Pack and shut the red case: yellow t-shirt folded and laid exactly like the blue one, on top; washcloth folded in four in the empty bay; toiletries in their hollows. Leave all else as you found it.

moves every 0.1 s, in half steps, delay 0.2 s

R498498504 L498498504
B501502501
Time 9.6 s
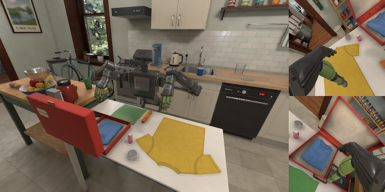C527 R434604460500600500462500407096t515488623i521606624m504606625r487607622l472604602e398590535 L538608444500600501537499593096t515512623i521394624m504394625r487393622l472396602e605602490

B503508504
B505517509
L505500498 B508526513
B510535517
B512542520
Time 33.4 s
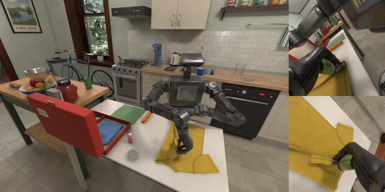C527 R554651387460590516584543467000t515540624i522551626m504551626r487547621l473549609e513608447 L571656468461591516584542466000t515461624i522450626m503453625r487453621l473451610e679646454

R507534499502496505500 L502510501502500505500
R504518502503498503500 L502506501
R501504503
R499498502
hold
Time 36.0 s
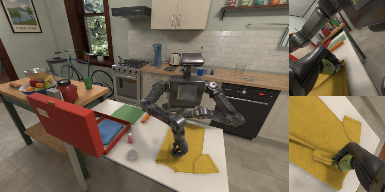C527 R548659389456588518583547470000t515541624i522551626m504551626r487547621l473549609e510612448 L570659468457588518582547467000t515461624i522450626m503453625r487453621l473451610e681649456

hold
R490478507497500497500 L499494502
R481460514496502494500 L498488504
R476452516495502491500 L496486505
R476454516495502491500e463482519 L496486505
R474460515497502492500 L496488505
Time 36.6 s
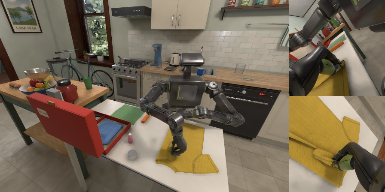C527 R546655390458589517584545469000t515541624i522551626m504551626r487547621l473549609e506611450 L570658468457588518582547467000t515461624i522450626m503453625r487453621l473451610e680649456

R473466517498502495500 L496490505
R473468517496502494500 L494490504
R473470517496502494500 L493490506
R473470517498502495500 L493490506
R473470517498502495500 L493490506
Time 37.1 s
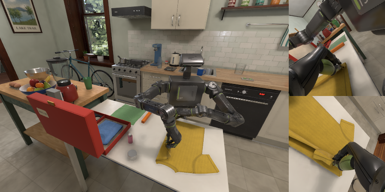C527 R539646394465593514586537466000t515540624i522551626m504551626r487547621l473549609e497608455 L568655469457588518582547467000t515461624i522450626m503453625r487453621l473451610e678648454

R468474519496502494500 L493492506
R464480522497502492500 L490494507
R462482523497502492500 L490494509
R468484519497502492500 L490494507
R496496505499500497500 L499498502
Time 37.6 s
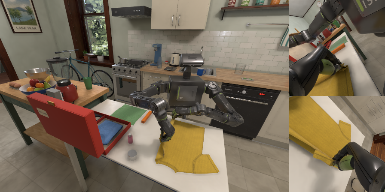C527 R531639398471595511588531463000t515540624i522551626m504551626r487547621l473549609e489607461 L566653470457589518582546467000t515461624i522450626m503453625r487453621l473451610e676647453

R526510490502498505500 L509504500
R543518482504498511500 L515506496
R544518480504498511500 L515504496
R535520485505498509500 L511504496
R529522489503498508500 L507506499
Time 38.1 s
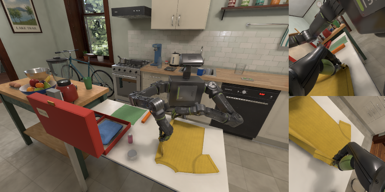C527 R530639399472595511588530463000t515540624i522551626m504551626r487547621l473549609e490608461 L565654470457589518582546467000t515461624i522450626m503453625r487453621l473451610e676647453

R526524490503498508500 L507506499
R527522488503498508500e529498480 L507506499
R527524488503496508500 L507504499
R526524490504496506500 L507506499
R523524493504498506500 L506506501
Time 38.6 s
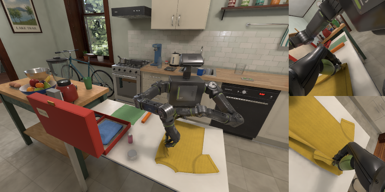C527 R539646394463592515585540466000t515540624i522551626m504551626r487547621l473549609e498608455 L568656469457588518582547467000t515461624i522450626m503453625r487453621l473451610e678648454

R518520493 L504504500
R516518494500500504500 L504502502
R516518494 L504504500
R516518494501498503500 L504504500
R516520494503498503500 L504504500
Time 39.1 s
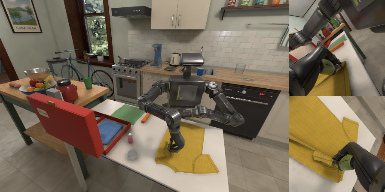C527 R544653392458589517584545469000t515540624i522551626m504551626r487547621l473549609e505610451 L569657468457588518582547467000t515461624i522450626m503453625r487453621l473451610e679649456

R516516494 L504502502
R515510496 L504502502
R512508497 L504500502
R512508497 L504500500
R508504497
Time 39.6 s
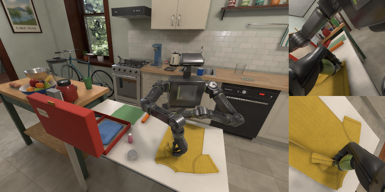C527 R548658389456588518583547471000t515541624i522551626m504551626r487547621l473549609e510612448 L570659468457588518582547467000t515461624i522450626m503453625r487453621l473451610e680649456

hold
hold
R501498503
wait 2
R502496501t506542475i496474487m501487493r500501500l499501500 Lt506459476i497525487m502510494r500499500l499499500
R502494501t503524488i498491496m500498497r499509501l497509501 L502496501t503476488i498508496m501499498r499490501l498492501
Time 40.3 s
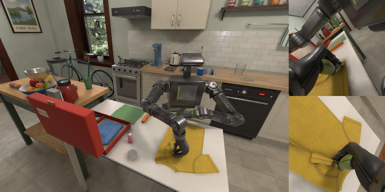C527 R550659389457588517583547470000t515541624i522552626m504551626r487547621l473549609e511612448 L570659468457588518582547467000t515461624i522450626m503453625r487453621l473451610e681649457

Rt501495499i499510500m501513500r499516501l498520501 L502494501t501504498i499489500m500488499r499483501l498480501
R502494501t501480500i499519500m501519500r500522501l500522500 L502494501t500518500i500481500m499478500r500481500l500477500
R502494501t501476501i499520499m501520499r501515500l501513499 L502494501t500523501i500480499m500480500r501489499l501485499
R502494501t500483501i500514499m501512500r501510499l501508499 L502494501i500486499m500485501r501490500l501493499
R504494502t500495500i500504499m501505500l501504499 L502494501t499506501i500495500m500495501l501496499
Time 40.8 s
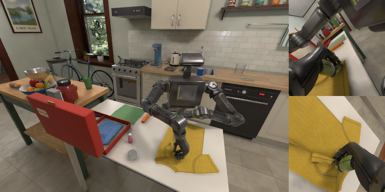C527 R550659388457588517583547470009t515537623i521560626m504561626r487562622l470567610e512612448 L570658468457588518582547467009t516464623i521440626m504441624r487438622l471434611e681649457

R504492502 L504494502i500501500r500495500
Rr500501500l501501500 L504494502t500498500m500501500
R502494501 L504494502i500501500
R510492498 L508492497t500499500
R518490495 L516492494
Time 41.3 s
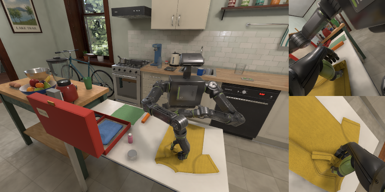C527 R550657388457588517583547470037t515521624i521573625m504573625r488572621l472575609e512611447 L571657468457588518582547467037t515480624i521428625m504427626r487427622l472425609e681648456

R523490493 L521490492
R524490491 L520490494
R521490492 L518490493
R521490492 L518492493
R521488492 L518492493
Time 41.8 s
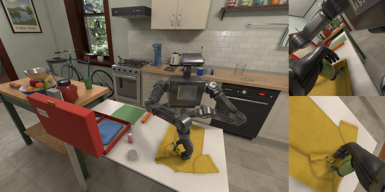C527 R555656386457588518583547471037t515521624i521573625m504573625r488572622l472575609e517610446 L575655466457588518582547467036t515479624i521428626m504428625r487427621l472425609e685647457

R521486492 L518488493
R516478494496502494500 L516480494497500492500
R510466498493502486500 L511472496494500484500
R504458500491502481500 L508468497493500482500
R504458500491504481500 L508468497493500482500
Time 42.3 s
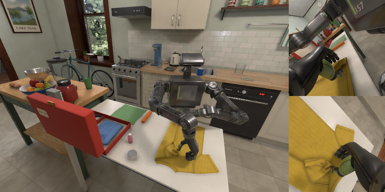C527 R561652384458589517584545470037t515521624i521573625m504573625r488573622l472575609e523608444 L580652463458589517583545467036t515479624i521428626m504428625r487427621l472425609e688644458

R507460499491504481500e476488509 L511468496491500481500
R507462499492502483500 L511470496492500483500
R504476500496502489500 L507482499496500489500
L502492501
hold
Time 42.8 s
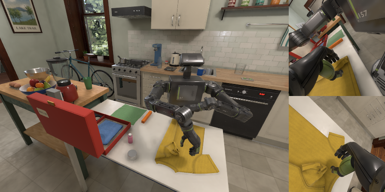C527 R563642382474596510589528464037t515521624i521573625m504573625r488573622l472575609e516606446 L583644462474596510589528464036t515479624i521428626m504428625r487427621l472425609e685632450

R499498502
R498498505498500499500 L498500504498500499500
R487502514494500489500 L490502509496500489500e480478485
R474508526492500479500 L478506515492502479500
R464510532490500474500 L469508517489502475500
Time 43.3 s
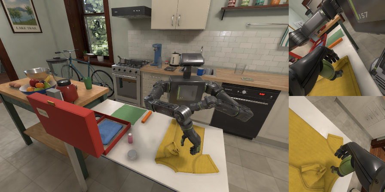C527 R563642382476597510590526464037t515521624i521573625m504573625r488573622l472575609e515606446 L583644461476597509590525464036t515479624i521428626m504428625r487427621l472425609e685631450

R466510533490500474500 L469508517490502474500
R469510532490500474500 L473506517490502474500
R471510531490500474500 L476506516489502475500
R471510531492500474500 L473508517489502475500
R469510530491498476500 L473508517489502475500
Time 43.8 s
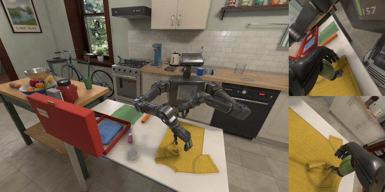C527 R556645389498600501593502463037t515521624i521573625m504573625r488573622l472575609e496616457 L577646465499600501592502461036t515479624i521428626m504428625r487427621l472425609e670621442

R469512530489500475500 L475508517489502475500
R472512529491500476500 L478510516491502476500
R485516520496500485500 L487514510493500486500
R499522506498500495500 L498518504497500497500
R507526499 L504520500
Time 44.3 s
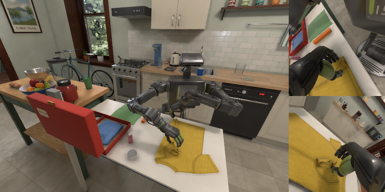C527 R548648397522597491590477464037t515521624i521573625m504573625r488573622l472575609e482626471 L571649468522597491589476461036t515479624i521428626m504428625r487427621l472425609e651611438

R507526499 L504520500
R504526502 L501520503
R504524502 L501518503500500500500
R510514498e504502495 L507512499
R518506495e507498490 L514504497
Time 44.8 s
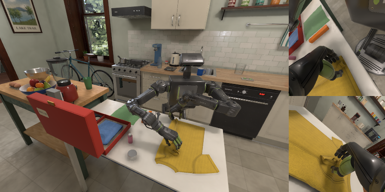C527 R548655397524597490590474464037t515521624i521573625m504573625r488573622l472575609e482630473 L571655468524597490588474461036t515479624i521428626m504428625r487427621l472425609e650614438

R520500494 L517500496
R520500494 L515498496
R520498494 L513500495
R520500494 L515500496
R519500495 L515500496
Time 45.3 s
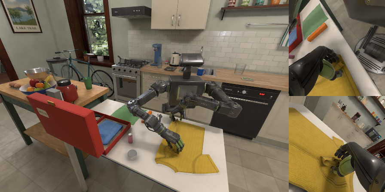C527 R552658396524597490590474464037t515521624i521573625m504573625r488573622l472575609e484630471 L573657467524597491588474461036t515479624i521428626m504428625r487427621l472425609e653615439

R521500496 L515498496
R519500495 L513500495
R518500495 L512500497
R518498495 L512502497
R518498495 L512502497
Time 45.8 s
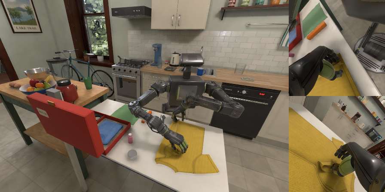C527 R557659394524597490590474464037t515521624i521573625m504573625r488573622l472575609e487631468 L577657465524597491588474461036t515479624i521428626m504428625r487427621l472425609e657616439

R518500495 L512502497
R518500495 L512500497
R518498495 L512500497
R517498496 L512502497
R519498495 L512500497e513494501
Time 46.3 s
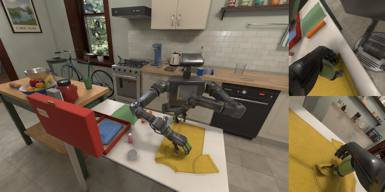C527 R561659392524597490590474464037t515521624i521573625m504573625r488573622l472575609e490631465 L580658464524597491588474461036t515479624i521428626m504428625r487427621l472425609e660616439

R520498494 L515500496
R520498494 L516498494
R519498495 L516498494
R519498495 L516498494
R520498494 L516500494
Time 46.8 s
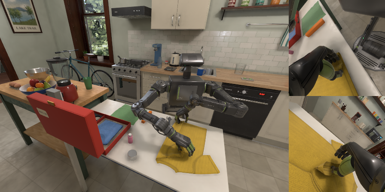C527 R566659390524597490590474464037t515521624i521573625m504573625r488573622l472575609e493632463 L583658463524597491588474461036t515479624i521428626m504428625r487427621l472425609e664616440

R522498494 L515500496
R519494495 L517496496
R515480496 L518482495
R513464495 L518470493
R513456495 L518464493
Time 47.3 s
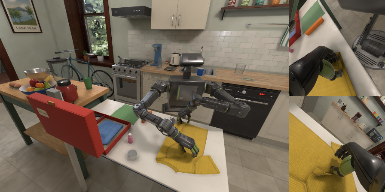C527 R571659388524597490590474464037t515521624i521573625m504573625r488573622l472575609e496632460 L587658461524597491588474461036t515479624i521428626m504428625r487427621l472425609e668616441

R511456496e508474486 L518462493
R511456496e508472486 L518462493
R510458498 L517466492
R507474499 L511478496
hold
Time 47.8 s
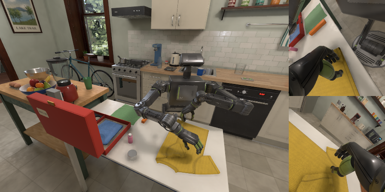C527 R574649386524597490590474464037t515521624i521573625m504573625r488573622l472575609e499626457 L591649459524597491588474461036t515479624i521428626m504428625r487427621l472425609e673611441

hold
hold
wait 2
L502498501
B501505501
B505518503
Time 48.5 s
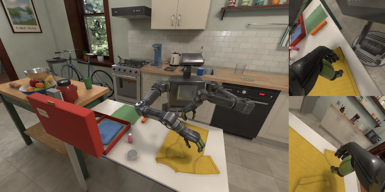C527 R575646386524597490590474464037t515521624i521573625m504573625r488573622l472575609e499624456 L593647458524597491588474461036t515479624i521428626m504428625r487427621l472425609e673610442

B509533506
B511544508
B512547509
R503496503 B511541508
B508529505
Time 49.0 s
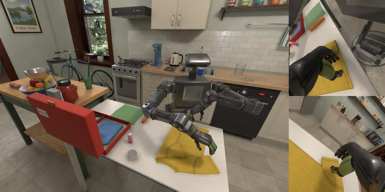C527 R593646381524597491590474466037t515521624i521573625m504573625r488573622l472575609e513624450 L609647453524597491589474463036t515479624i521428626m504428625r487427621l472425609e688610440

hold
hold
hold
hold
hold
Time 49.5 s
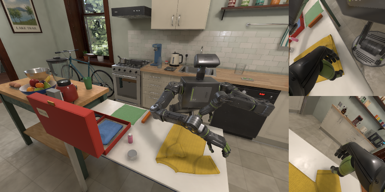C527 R604646378524597491591474467037t515521624i521573625m504573625r488573622l472575609e526624446 L619647451524597491590474464036t515479624i521428626m504428625r487427621l472425609e700610437

hold
hold
hold
hold
hold
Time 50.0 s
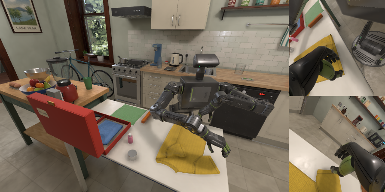C527 R604646378524597491591474467037t515521624i521573625m504573625r488573622l472575609e526624446 L620647450524597492590474464036t515479624i521428626m504428625r487427621l472425609e701610437

R497506492502500505500i500501500r500499500l500498500 L503506493502504505500t500499500i500501500r500503500l500503500
R493516482504500511500t500506499i500497500m500498500 L505514485504506511500t500493499i500504499m500502499
R492520479505498513500t500502500i500498500 L504518480505506513500t500499500i500501500m500501500r500502500
R492518479505498513500t500508499i500496500 L504516480505506513500t501492498i500505499m500503499
R489518480503498514500t500499500i501500500 L504516482505508513500t500501500i500499500m500499500
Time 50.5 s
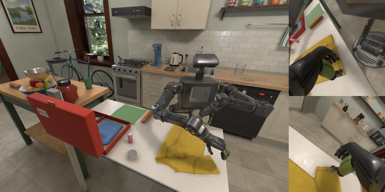C527 R603649376519598493592479466033t515524624i521572625m504572625r488572622l472573609e528624444 L620649448519598493590480461031t515475624i521430625m504429625r487430621l472427609e703613438

R489518480503500514500 L505518483505508513500i500500501m500501500
R490518478505500513500t500496501i500501500 L504518482505508513500i500499501
R490520478505498513500 L504518480506506511500t500502501
R492520479503498512500 L504516480504506511500
R491516481503500512500 L504516482503506512500
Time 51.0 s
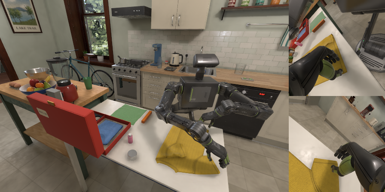C527 R599654370507600498594493467032t515523624i521571625m504571625r488572622l472573609e535621440 L620654443506600497588493454030t515475624i521430626m504430625r487430621l472428609e708621441

R493510490 L502510490503504508500
L501502498501502503500
hold
hold
R502504501 L498506504501500503500
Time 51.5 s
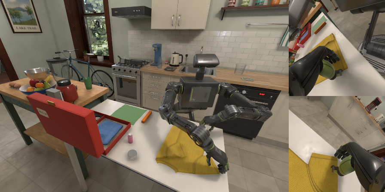C527 R597658366500600500595500468033t515523625i521571625m504571625r488572622l472573609e541619438 L620657440500600500587500450031t515476625i521431626m504430625r487430621l472428609e710626443

R502512501 L498514504502500505500
R501516503 L498516504502500505500
R499514502 L498514504502500505500
R499508502 L498510504
R501504503 L501506503
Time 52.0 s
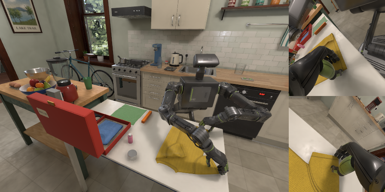C527 R597661366500600500595500468033t515523625i521571625m504571625r488572622l472573609e541621438 L620660440496600502587504450031t515476625i521431626m504430625r487430621l472428609e710628444

R501502503 L501504503
R499502502
R499502502 L499506502
R502502501 L500508500
R502502501 L502508501
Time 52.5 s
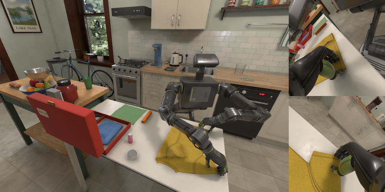C527 R597662366500600500595500468033t515523625i521571625m504571625r488572622l472573609e541622438 L619661440495600502587505450031t515476625i521431626m504430625r487430621l472428609e711630444

hold
R499502502
hold
Rt500506500i500496500m500495500r500495500l500495500 Lt500495500i500507500m500504501r500505500l500505500
R497502503 L498506504
R495502502i500496500m500495500r500495500l500495500 L496506505i500507499m500505500r500505500l500505500
R494502504t500505500i500496500m500495500r500495500l500495500 L493506506t500494500i500507500m500506500r500505500l500505500
R494502504t500505500i500496500m500495500r500495500l500495500 L495506507t500494500i500506500m500506500r500505500l500505500
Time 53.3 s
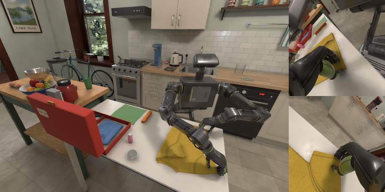C527 R597662366500600500595500468026t515526625i521568625m504567625r488568622l472569609e541622438 L619661440496600501587504450026t515475625i521435626m504433626r487433621l472431609e711630444

R494502504i500496500m500495500r500495500l500495500 L495506507t500493500i500506500m500506500r500505500l500505500
R494502504t500505500i500496500m500495500r500495500l500495500 L495506507t500493499i500507499m500506499r500505500l500505500
R494502504t500505500i500496500m500495500r500495500l500495500 L493506506t500492499i500507499m500506499r500505500l500505500
R494502504t500505500i500496500m500495500r500495500l500495500 L493506506t500493500i500506500m500505500r500505500l500505500
R494502504t500505500i500496500m500495500r500495500l501494500 L495504507t500494500i500505500m500504501r500505500l501505500
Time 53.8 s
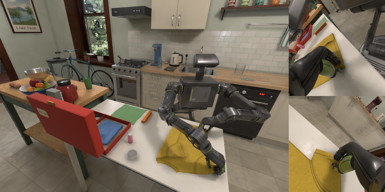C527 R596662367500600500595500468013t515532625i521562625m504560625r488560622l472562609e540622439 L618661441496600501587504450012t515470625i521444626m504442625r487441622l472439609e710630444

R494502504t500505500i500496500m500495500r500495500l501494500 L495504507t500493499i500505499m500505500r500505500l501505500
R493502506t500505500i500495500m500495500r500495500l500494500 Lt500491499m500506500r500505500l500505500
Rt500506500i500495500m500494500r500495500l500495500 Lm500506500r500505500l500505500
R497502503t500507499i500494500m500494499r500495500l500496500 Lt501488497i499506498m501503499r500505500l500504500
Rt500508499i500493499m500494499r500496500 Lt504470487i498516493m501507495r500503500
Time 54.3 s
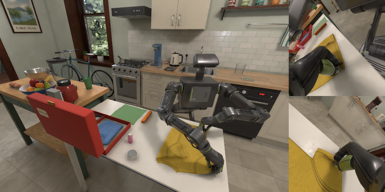C527 R594662367501600500595499468001t515539625i521556626m504553626r488553622l472553609e539622439 L617661442496600502587505450000t515465626i521450625m504450626r487449622l472447609e709630443

Rt500503499i500492498m500497499 Lt506455475i497524487m501512492
Rt501514495i499492497m500495497 Lt508452471i497527485m501513492
Rt503532486i498483493m501490494
Rt506546474i497475488m501486492 Lt507453471
Rt507549470i497473485m501485491
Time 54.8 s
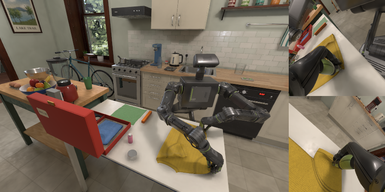C527 R594662367501600500595499468000t515538626i522553626m504550627r487547622l472549609e539622439 L617661442495600502587505450000t515463625i521450626m505451625r487453622l472451609e709630443

hold
hold
Rt506547471i497472486
hold
hold
hold
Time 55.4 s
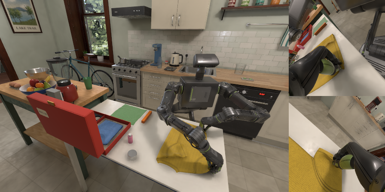C527 R594662367501600500595499467000t516541625i522554626m504550626r488547622l472549609e539622439 L617661442495600502587505450000t515462625i521450626m505451625r487453622l472451609e709630443

R498494504500500500500 L501498503499500497500
R498484504499502497500 L499492502498500495500
R496476505498504495500i497472485 L498490504498500495500
R490474509496504494500 L497488503496500494500
R484472511496504494500 L496488505497500492500
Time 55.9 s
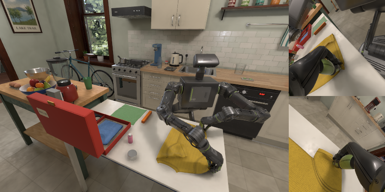C527 R594660367502600499594498467000t516542625i521554627m504550626r488547622l472549609e538622440 L617660442498600501587502450000t515462625i521450626m505451625r487453622l472451609e708629443

R484472512499504493500e471488511 L493488506497500492500
R481470514499504493500e470490513 L493490506498500495500
R478468515498504495500 L493490506498500495500
R478470516498504495500 L493488506496500494500
R475472517498504495500 L493488506496500494500
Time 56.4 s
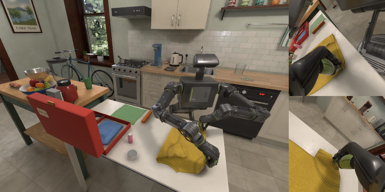C527 R589653370508600497592491463000t516543625i522554627m504550626r488547622l472549609e530620443 L615658443504600499587496450000t515462625i521450626m505451625r487453622l472451609e705626441

R474474519500504496500 L494490508499500493500
R475474517498504495500 L492492508499500493500
R473476517499504493500 L492492508496500494500
R470478518499502493500 L492492508496500494500
R471478520498502495500 L492492508496500494500
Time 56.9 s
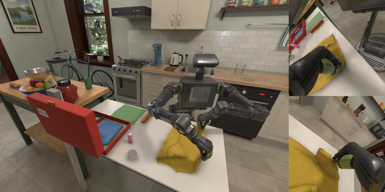C527 R582646374513599494590486459000t516543625i522554627m504550626r488547622l472549609e522620448 L613656444510599496586489450000t515462625i521450626m505452625r487453622l472451609e700622438

R471480520500504496500 L490494509496500494500
R472482518500504496500 L490494509498500495500
R472484518498504495500 L490496509499500493500e484482493
R472488518499504493500 L492496509497500492500
R472490518499504493500 L492496509496500494500
